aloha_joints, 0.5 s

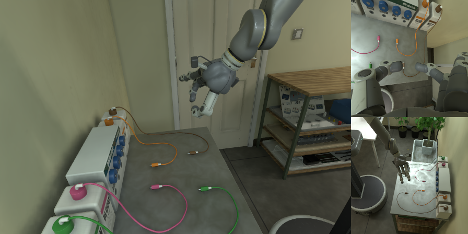R joints 20 24 -2 121 75 -11 -2, 614 -268 258, 50 -37 -78, -14 -93 35, 28, tips 0 -28 158, 30 119 162, 0 23 160, -30 119 162. Torso joints 914. Camera 769 263 509, -15 -87 -47, -98 21 -6
[0.345, 0.420, -0.034, 2.120, 1.316, -0.189, -0.033, 0.18, 0.000, -0.028, 0.158, 0.030, 0.119, 0.162, 0.000, 0.023, 0.160, -0.030, 0.119, 0.162, 0.914]

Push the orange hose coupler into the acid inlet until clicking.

[0.532, 0.609, 0.214, 2.065, 0.945, -0.435, 0.469, 0.16, 0.000, -0.025, 0.157, 0.030, 0.124, 0.158, 0.000, 0.023, 0.160, -0.030, 0.124, 0.158, 0.914]
